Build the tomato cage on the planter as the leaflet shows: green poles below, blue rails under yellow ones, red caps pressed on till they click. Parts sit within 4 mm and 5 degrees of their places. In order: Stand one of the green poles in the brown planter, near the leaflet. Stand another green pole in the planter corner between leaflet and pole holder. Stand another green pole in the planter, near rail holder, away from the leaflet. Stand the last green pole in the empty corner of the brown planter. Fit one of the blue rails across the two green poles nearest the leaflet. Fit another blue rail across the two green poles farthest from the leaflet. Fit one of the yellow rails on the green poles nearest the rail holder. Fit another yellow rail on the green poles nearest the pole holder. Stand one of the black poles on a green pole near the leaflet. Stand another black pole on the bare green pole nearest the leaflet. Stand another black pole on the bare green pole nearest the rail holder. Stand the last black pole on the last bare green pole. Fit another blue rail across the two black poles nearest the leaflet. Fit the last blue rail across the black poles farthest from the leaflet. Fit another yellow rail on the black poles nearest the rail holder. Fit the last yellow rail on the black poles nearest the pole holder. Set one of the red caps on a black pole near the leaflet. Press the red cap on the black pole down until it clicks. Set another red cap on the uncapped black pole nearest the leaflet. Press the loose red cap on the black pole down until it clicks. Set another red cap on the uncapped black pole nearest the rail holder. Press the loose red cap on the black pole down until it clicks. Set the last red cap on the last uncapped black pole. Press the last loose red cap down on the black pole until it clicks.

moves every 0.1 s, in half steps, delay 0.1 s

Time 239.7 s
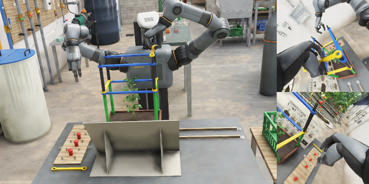C524 R415626613500600499508499400030t517524624i526570624m506570625r487540567e385616715 L510603608497600500599503512002t517468607i525443609m506455563r486457557e602594653

L503512503497500503500
L501512502
L500512500
L499510498
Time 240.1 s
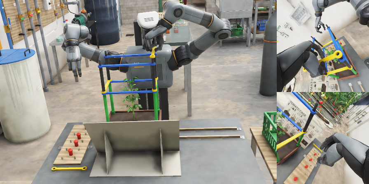C524 R415626613500600499508499400030t517524624i526570624m506570625r487540567e385616715 L511606608495600498599505513002t517468607i525443609m506455563r486457557e605595654

L500508500
L500506500
L500504500
hold
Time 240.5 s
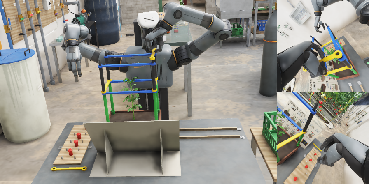C524 R415626613500600499508499400030t517524624i526570624m506570625r487540567e385616715 L511608608495600498599505513002t517468607i525443609m506455563r486457557e605596654

hold
hold
L501508502
L501518502
L500524500
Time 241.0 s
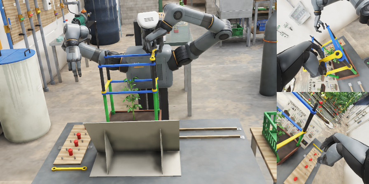C524 R415626613500600499508499400030t517524624i526570624m506570625r487540567e385616715 L511609608495600498599505513002t517468607i525443609m506455563r486457557e606596654

L500520500
L500512500
L500504500
hold
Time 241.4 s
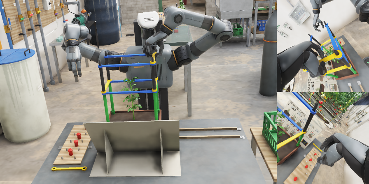C524 R415626613500600499508499400030t517524624i526570624m506570625r487540567e385616715 L511613608495600498599505513002t517468607i525443609m506455563r486457557e607598654

hold
Rt500499500i500502501m500499500
Rt500491501i501510502m500491494
Rt500479501i502522502m500479478
Rt500470499i503530499m500478464
Rt500472497i502524497m500484460
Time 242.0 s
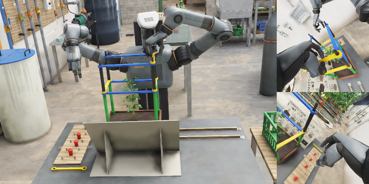C524 R415626613500600499508499400043t517510625i527586627m506554610r487540567e385616715 L511613608495600498599505513002t517468607i525443609m506455563r486457557e607598654

Ri501514497m500495474
hold
Rm500500495
hold
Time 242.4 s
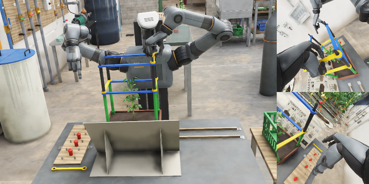C524 R415626613500600499508499400071t516488622i529606624m506544577r487540567e385616715 L511613608495600498599505513002t517468607i525443609m506455563r486457557e607598654

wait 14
Rt500511502i499495502 Lt502493497i499508495
Lt500499500i500501500
Lt500501500i500499500
Rt500505500i499495500 Lt500502500i500498500
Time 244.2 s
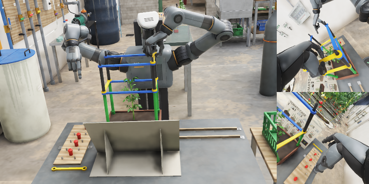C524 R415626613500600499508499400061t517495623i529602625m506544575r487540567e385616715 L511613608495600498599505513002t517468607i525443609m506455563r486457557e607598654

Rt500504500 Lt500502500i500498500
Rt500504500i500497500 Lt500503500i500497500
Rt500505497i500496500 Lt500508500i501491500m500501504r500501503
Rt500505495 Lt501506500m500500506r500502506
